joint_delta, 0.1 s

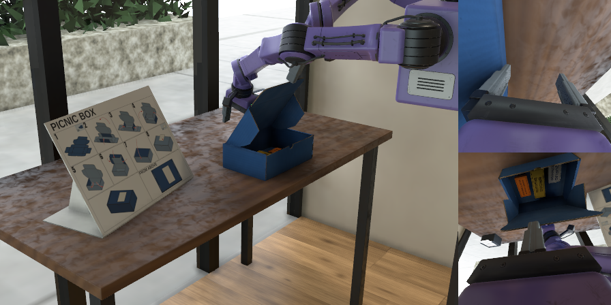R joints 113 8 74 101 -67 -94 130, 470 51 281, 42 -6 -91, 16 99 0, 0. L joints 88 7 60 50 -54 -56 -47, 663 40 96, 22 -21 -95, 95 -15 26, 94. Torso joints 830. Base. Camera -259 1602 671, 49 -80 -35, -85 -52 0

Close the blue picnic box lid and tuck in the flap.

R493495490515485509520501 L490495503491493505500500 B500500500
